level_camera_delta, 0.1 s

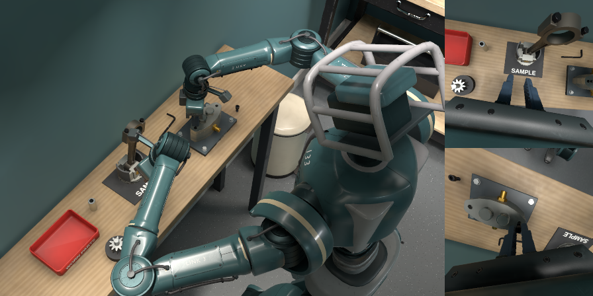R -29 1218 978, -1 100 1, -4 1 -100, 12. L -146 1163 768, -36 88 31, 66 0 75, 22. Base. Camera 1320, 3 81 58, 100 -4 0

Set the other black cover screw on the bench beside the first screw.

R511486519499542500488 L500500500 B500500500
